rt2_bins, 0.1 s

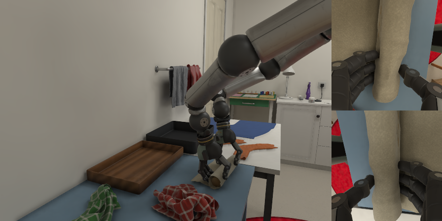R 454 -103 34, -25 21 -94, 96 -5 -27, 36, tips 0 -27 144, 23 26 146, 0 26 147, -23 26 147. L 469 45 34, -27 -18 -95, -96 6 26, 36, tips 0 28 145, 23 -22 146, 0 -26 147, -23 -27 147. Camera 283 869 448, 43 -88 -19, -90 -44 0

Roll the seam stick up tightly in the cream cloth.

0 128 129 128 130 136 128 212 128 128 128 128 128 128 128 128 128 128 128 128 127 128 127 129 137 128 213 128 128 128 128 128 128 128 128 128 128 128 128
